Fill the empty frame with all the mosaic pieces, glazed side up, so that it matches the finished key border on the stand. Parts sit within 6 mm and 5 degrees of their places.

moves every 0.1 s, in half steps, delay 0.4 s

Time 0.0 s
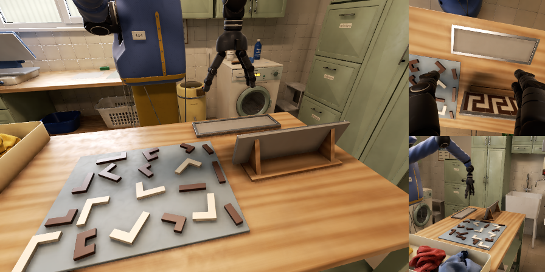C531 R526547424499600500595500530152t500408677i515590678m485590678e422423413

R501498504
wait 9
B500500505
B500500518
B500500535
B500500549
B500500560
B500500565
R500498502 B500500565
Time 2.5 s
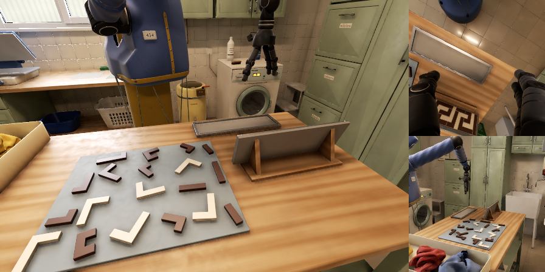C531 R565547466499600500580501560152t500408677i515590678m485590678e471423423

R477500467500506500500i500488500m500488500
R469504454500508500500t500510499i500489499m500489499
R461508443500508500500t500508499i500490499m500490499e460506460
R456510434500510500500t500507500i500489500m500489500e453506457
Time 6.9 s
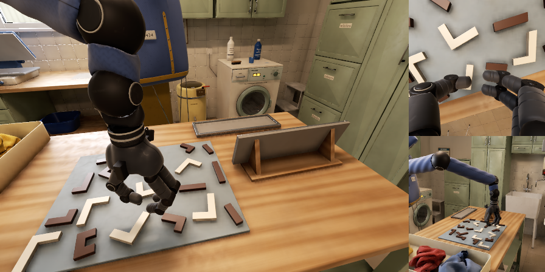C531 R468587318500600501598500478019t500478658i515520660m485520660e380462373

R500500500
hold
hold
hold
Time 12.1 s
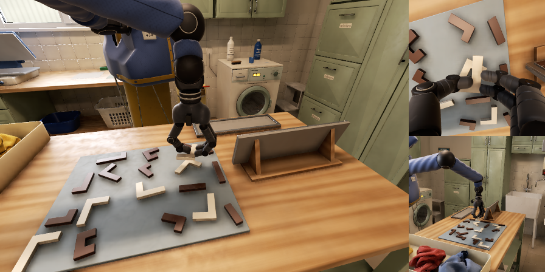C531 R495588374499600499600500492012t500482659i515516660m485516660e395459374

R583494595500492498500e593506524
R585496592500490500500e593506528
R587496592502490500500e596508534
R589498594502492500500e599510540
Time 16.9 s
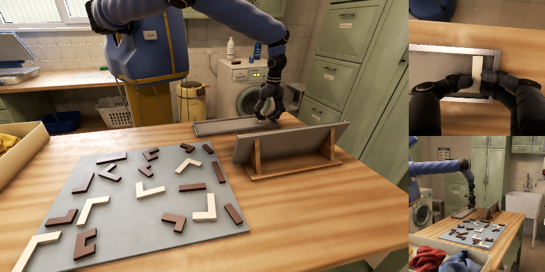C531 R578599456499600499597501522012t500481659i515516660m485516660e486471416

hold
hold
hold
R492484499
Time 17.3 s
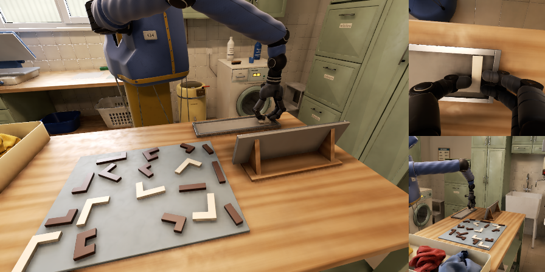C531 R578599456499600499597501522018t500478659i515519660m485519660e486471416

R483472493
R462466473
R441468454500498500500t500497500i500504500m500504500e446472453
R421472435t500490501i500510500m500510500e428470440
R409478423500496502500e415478432
R404484415t500493500e407482431
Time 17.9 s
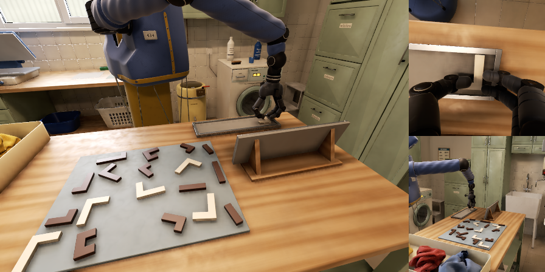C531 R576596455500600499597501522019t500478659i515520660m485520660e484469415

R406486413500498502500e403484436
R408488413500496502500t500499499e404488442
R410492412e405490448
R412492410500498502500e402486452
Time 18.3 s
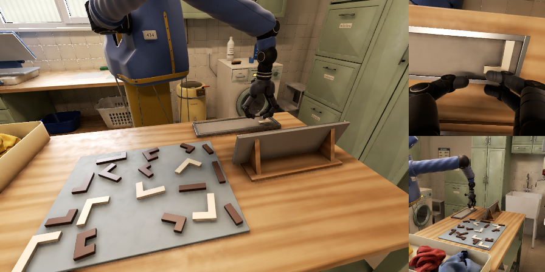C531 R561591442500600499597500524033t500471660i515527660m485527660e469462402

R411492408500498500500e403490458
R411494408500496500500e403494462
R411496408e404496466
R413494408498498502500e409496471
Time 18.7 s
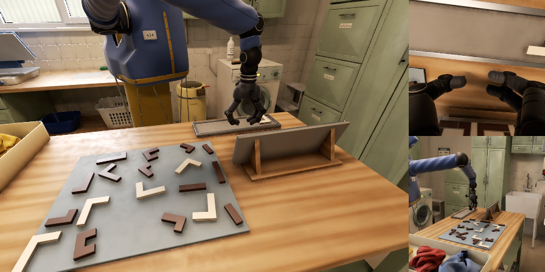C531 R541589422500600499596501526039t500468659i515530660m485530660e447459389

R413496408498496502500e409500475
R416496410e410500479
R413496408500498500500e413496485
R415496408498498500500
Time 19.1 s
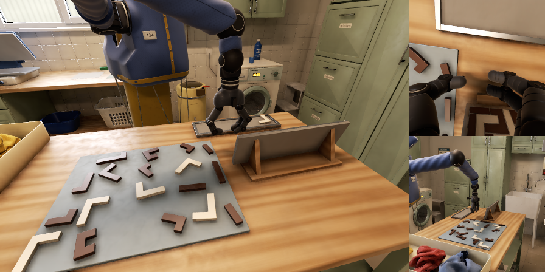C531 R521588402500600500596500528039t500468659i515530660m485530660e424456380

R415496408498496502500
R415498406e426504493
R415498406500498500500e426504495
R415498408498498500500
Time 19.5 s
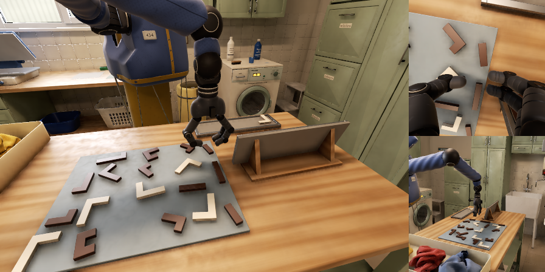C531 R503588381500600500595500531039t500468659i515530660m485530660e404455376

R415498406498496500500e426534493
R415500404e430538494
R413502406498498502500
R417500407498498502500
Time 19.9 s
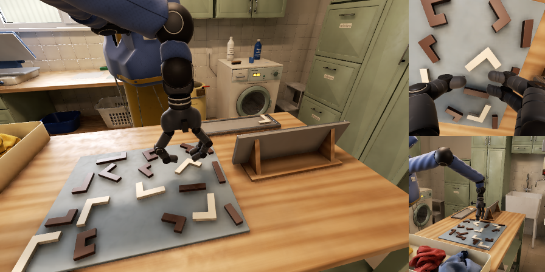C531 R484588360500600500594500533039t500468659i515530660m485530660e386455374

R417500407498496500500e462510502
R417502405e466508503
R417504407498498500500e473528498
R427506418498498500500e477542495
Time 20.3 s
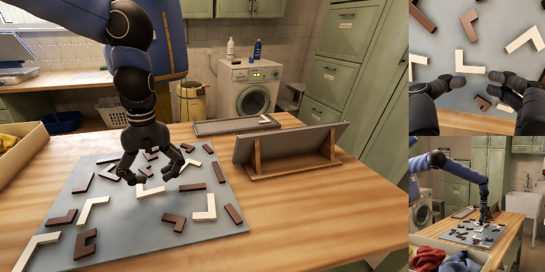C531 R466588339500600500594500535039t500468659i515530660m485530660e371460374

R437510433498498500500
R456510450498498500500
R471508466498498502500
R483510484
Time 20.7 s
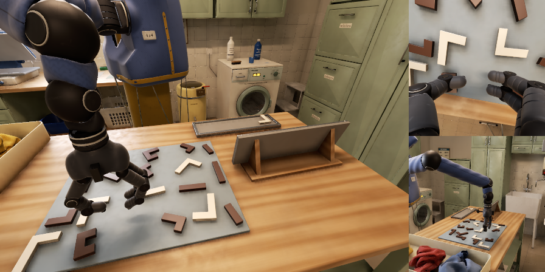C531 R448589318500600500593500537039t500468659i515530660m485530660e362462374

R491510495
R496504499
hold
hold
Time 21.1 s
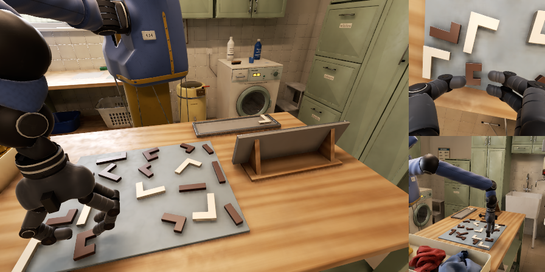C531 R437592306500600500592500539039t500468659i515530660m485530660e359467374

R503496504
hold
hold
R503496504
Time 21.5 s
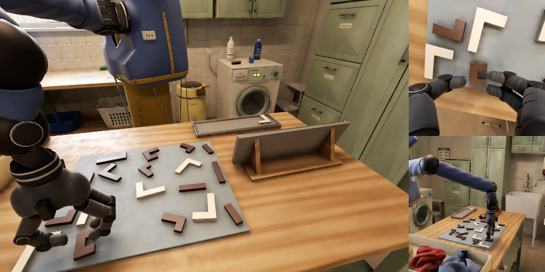C531 R436594305499600500592501539039t500468659i515530660m485530660e359468374

hold
R503496504
hold
hold
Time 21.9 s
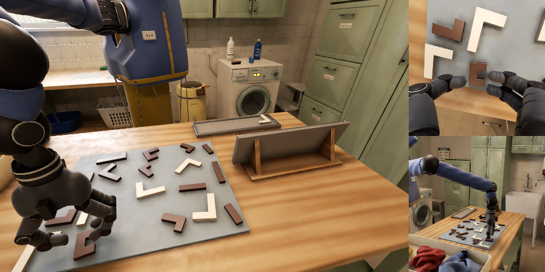C531 R436594305499600500592501539039t500468659i515530660m485530660e360468374

hold
R500510502500498498500
R500522502
R498524502
R501520504
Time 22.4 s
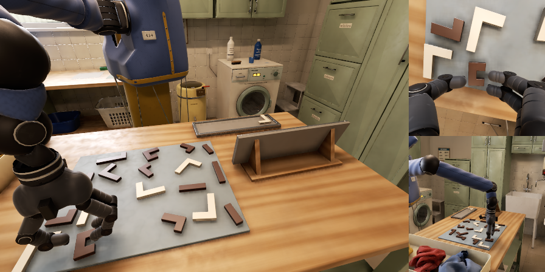C531 R437594305499600500592501539039t500468659i515530660m485530660e360468373

R501512504
R501504504
hold
hold
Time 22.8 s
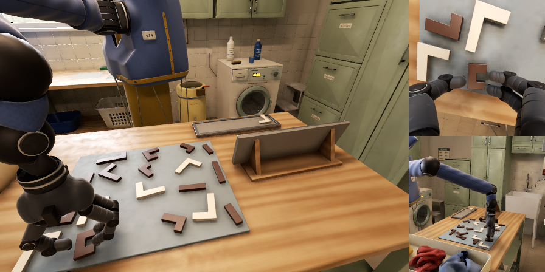C531 R436599305500600500592500540039t500468659i515530660m485530660e360470373

Rt500505500i500496500m500496500
Rt500506500i500495500m500495500
Ri500495500m500495500
Rt500499500i500499500m500499500
Rt500500499i500499499m500499499
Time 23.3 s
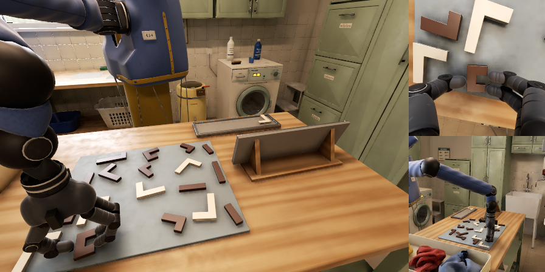C531 R437601305500600500592500540039t500468659i515530660m485530660e360471373

Rt500502498i500498499m500498499
hold
Rt500503499
Ri500498500m500498500
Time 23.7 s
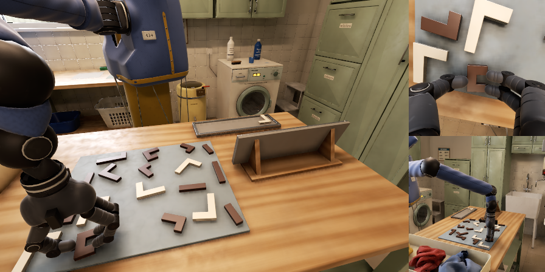C531 R437600305500600500592500540033t500471659i515526660m485526660e360471373

hold
Rt500503499
Ri500497499m500497499
R501492504
R501484506500498500500
R506474515500488500500
R514468528500474500500t500505498i500497499e508480501
R528466548498462502500e509472503
R540468567498454502500e502488502
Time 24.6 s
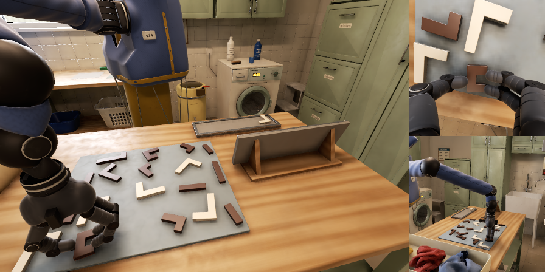C531 R437600305500600500592500540032t500472659i515526660m485526660e360471373

R555472585500452500500t500506498i500496499m500496499e502502500
R567478595502452500500
R576480602502450500500
R578484600500452502500
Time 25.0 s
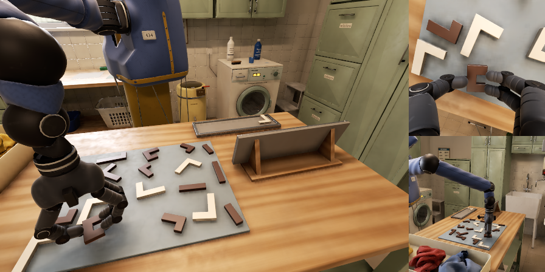C531 R441594313500600499581501559031t500472659i515526660m485526660e359466374

R580488601500452500500e552482496
R582490601502450500500
R582490599502450500500
R581492597502452500500
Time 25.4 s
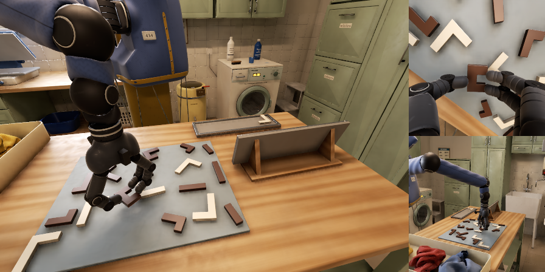C531 R455590333500600499554501584031t500472659i515526660m485526660e361464374

R582492599502452500500e573488499
R582494599502452500500e579484502
R583492597500452500500e581488504
R583494597500450500500e584492506
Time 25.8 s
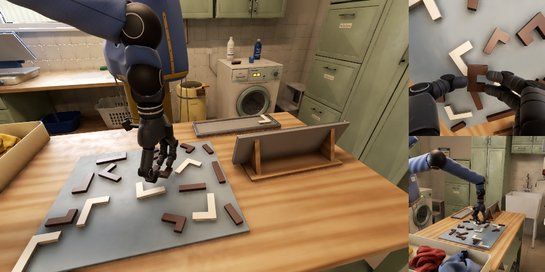C531 R473589354500600499520501598031t500472659i515526660m485526660e372460373

R583494597502450500500e586492509
R585496596502452500500e591492513
R585496596502452500500e593494516
R585496594500452500500e598496522
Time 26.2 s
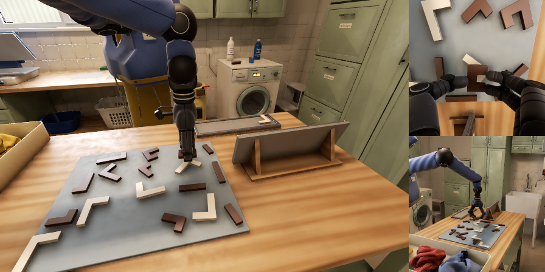C531 R490588374499600499484501599031t500472659i515526660m485526660e389456374

R583498595500452498500e597496526
R585498596502450498500e596494530
R585496594502450500500
R585498592500452500500
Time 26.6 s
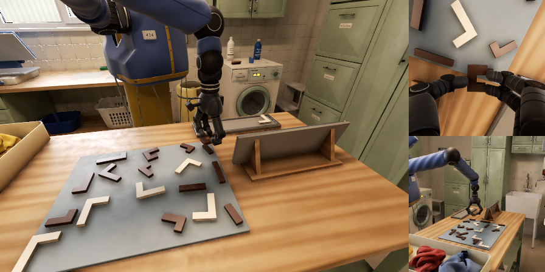C531 R508587395499600500449500586031t500472659i515526660m485526660e410453377

R585500594500452498500
R585500594500452498500e599498550
R585500594502452500500e600496558
R585500592500452500500e598500562
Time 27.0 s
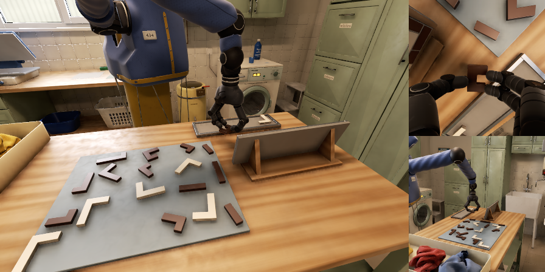C531 R527588415499600500421499562031t500472659i515526660m485526660e432451384

R585504594500452498500e595504565
R584506590502452498500e589502567
R575510582502452500500e581508565
R561510570500454498500e568508559
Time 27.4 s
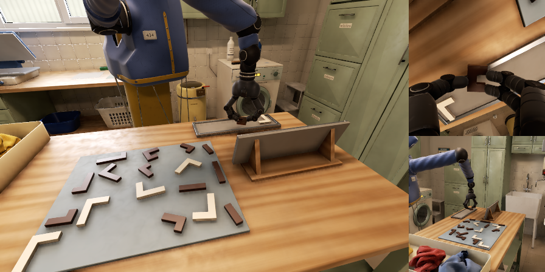C531 R545588434499600500404499529031t500472659i515526660m485526660e454450396

R544512552500464498500
R529514534500476498500
R517514520500488498500
R508510511
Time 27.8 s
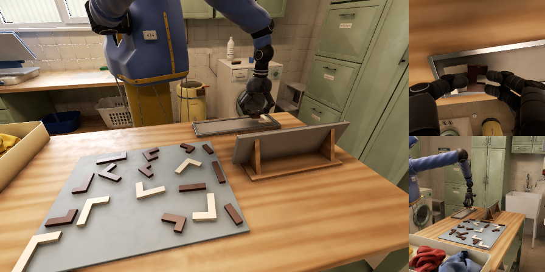C531 R562591453499600501400499493031t500472659i515526660m485526660e474450411

R503504504
hold
hold
hold
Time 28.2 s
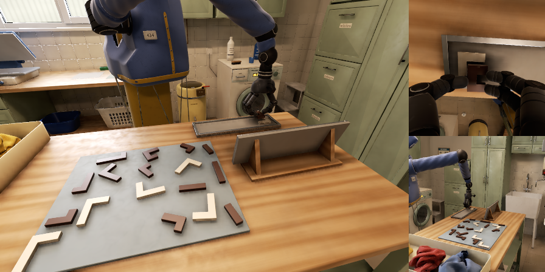C531 R568594459499600500403499478031t500472659i515526660m485526660e482452418

hold
R496498503
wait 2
R498498502
hold
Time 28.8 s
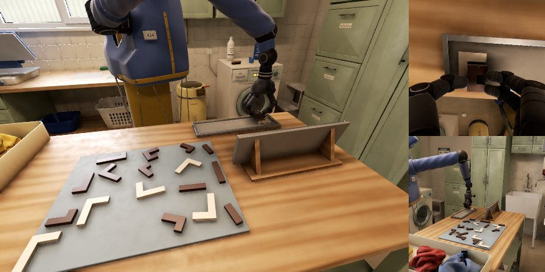C531 R569594459500600500402500478031t500472659i515526660m485526660e483452418

hold
R500502502500500502500
R502508502
R502510502
R502508502
R502504502
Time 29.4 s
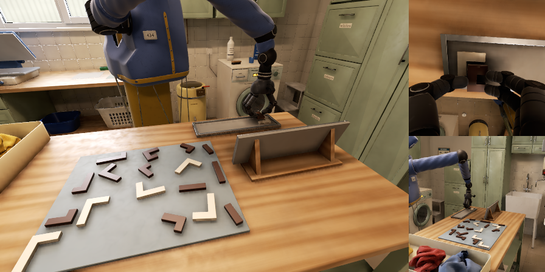C531 R568595459500600500402500478031t500472659i515526660m485526660e482452418

R502504502
R500504502
R500506502
hold
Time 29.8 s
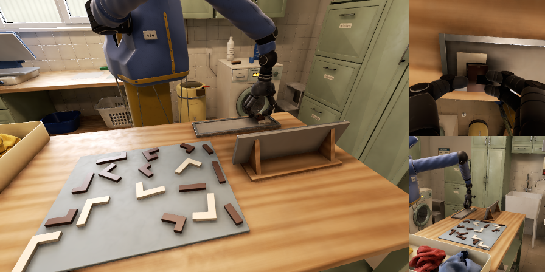C531 R568597459499600501402499478031t500472659i515526660m485526660e483454419

hold
hold
Rt500504498
Rt500501499i500499499m500499499
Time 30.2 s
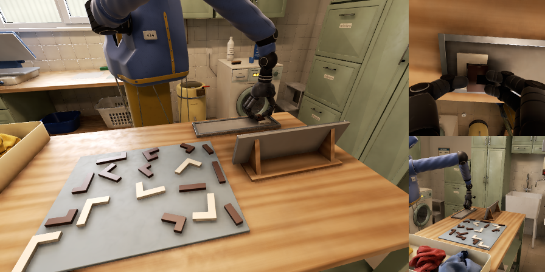C531 R569598459499600501402499478031t500472659i515526660m485526660e484455419

Rt500499500i500501500m500501500
Rt500498500i500503500m500503500
Rt500496500i500504500m500504500
Ri500504500m500504500
hold
Ri500501500m500501500
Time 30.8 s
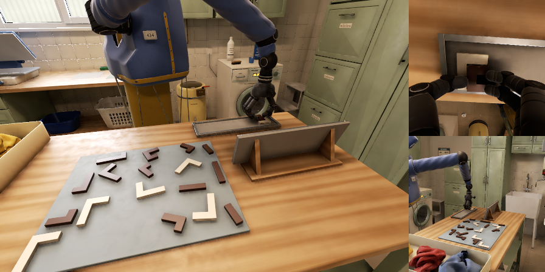C531 R569598459499600501402499478032t500472659i515526660m485526660e484455419

hold
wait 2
R498482500
R499464494
R497442480
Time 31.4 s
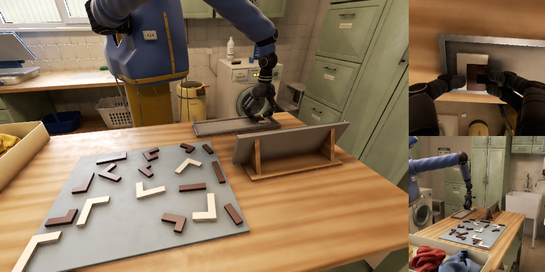C531 R569598459499600501402499478040t500468659i515530660m485530660e484455419

R497426464t500505500i500495500m500495500
R494408444t500506500
R492400430i500495500m500495500e455436486
R492398420t500503500i500495500m500495500e454436489
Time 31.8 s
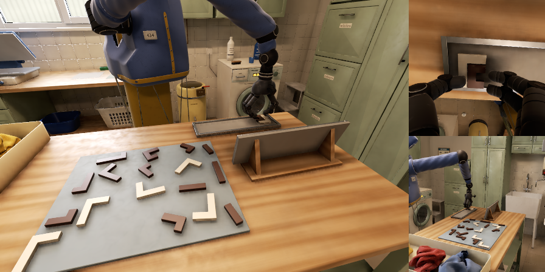C531 R569594458499600500402499478040t500468659i515530660m485530660e483453418

R491404416t500502500i500495500m500495500e456446488
R488416407t500502500i500495500m500495500e457456486
R484428397t500503500e459464486
R479444390t500504500
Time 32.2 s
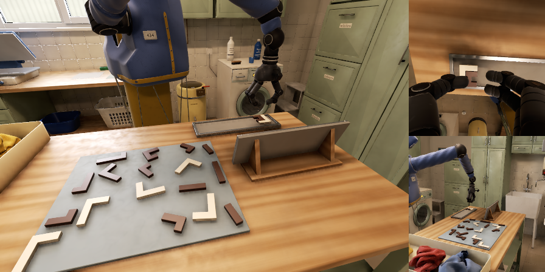C531 R567574445499600501402499478030t500473659i515526660m485526660e474440415

R471456387t500500499i500498499m500498499
R463470386t500502499i500497499m500497499
R458480385t500501500i500500499m500500499
R450492386i500501500m500501500
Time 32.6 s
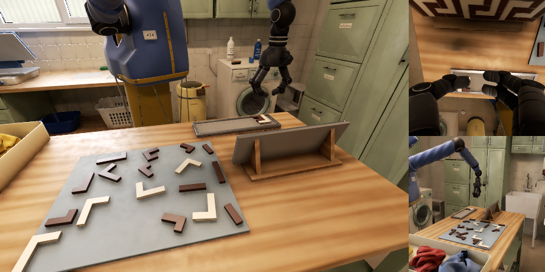C531 R565557423499600501402499478022t500476659i515520660m485520660e464429412

R445500387
R439510392e451528457
R436520394e450538453
R432530399e448546451
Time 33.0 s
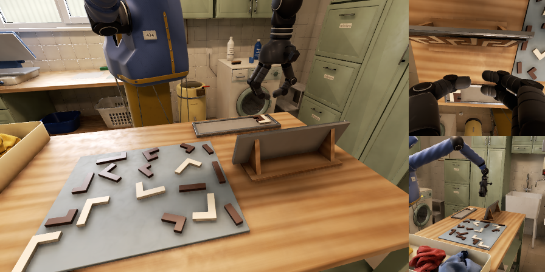C531 R556552398499600501402499478018t500478658i515519659m485519659e453426406

R431538407e448556449
R427550416
R424560425
R422574441e442572452
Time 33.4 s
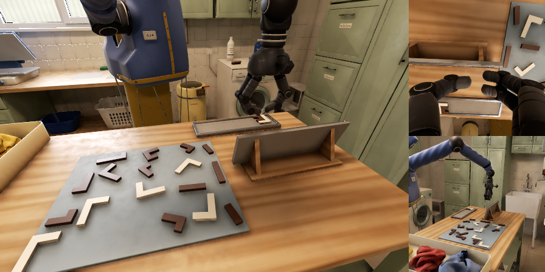C531 R543555373499600501402499478019t500478659i515520660m485520660e442430397

R425586461498502498500e438580451
R437592487
R455582513
R478564528
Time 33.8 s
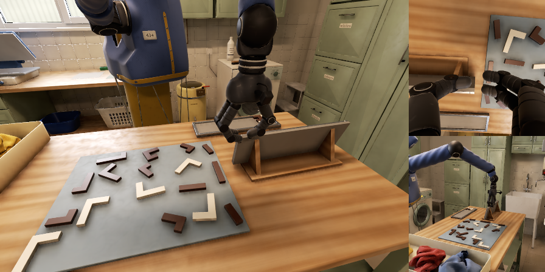C531 R527567355499600501402499478019t500478659i515520660m485520660e430440387

R490544526
R496530517
R499522508
R499514504
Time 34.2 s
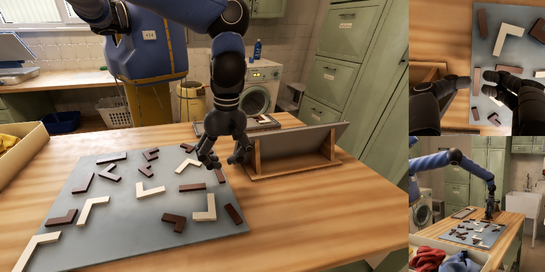C531 R515586353500600501402500479019t500478659i515520660m485520660e418453379

R501506504
R501500504
hold
hold
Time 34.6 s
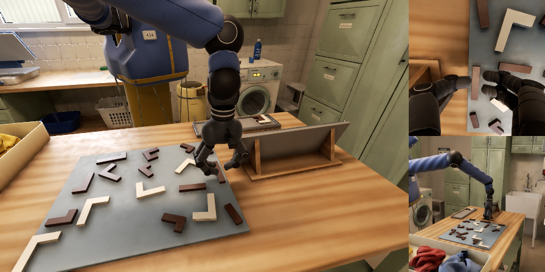C531 R514593356500600500402500479019t500478659i515520660m485520660e417458378

hold
hold
hold
R502496502
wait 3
R501512504
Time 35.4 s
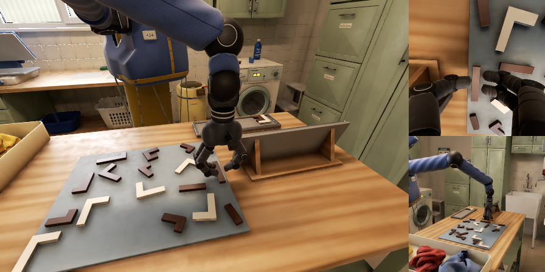C531 R514594356500600500402500479019t500478659i515520660m485520660e417458378

R501528506
R501530504
R500520502
R498512502
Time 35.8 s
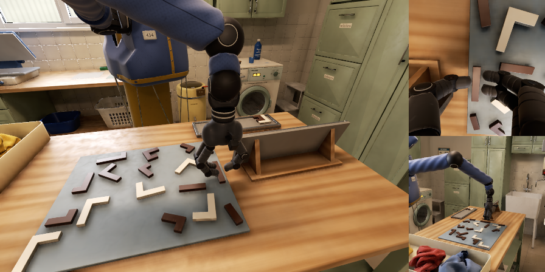C531 R514594356500600500402500479019t500478659i515520660m485520660e418458378

R499506504
hold
hold
Rt500504500i500496501m500496501
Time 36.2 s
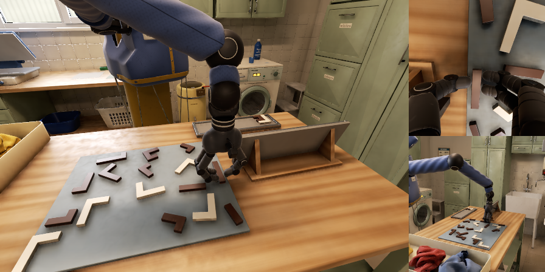C531 R514600357500600501402500479019t500478659i515520660m485520660e419462377

Rt500505500
Rt500505500i500495500m500495500
Rt500499500i500499500m500499500
R500498502t500501498i500498498m500498498
Rt500502498i500497498m500497498
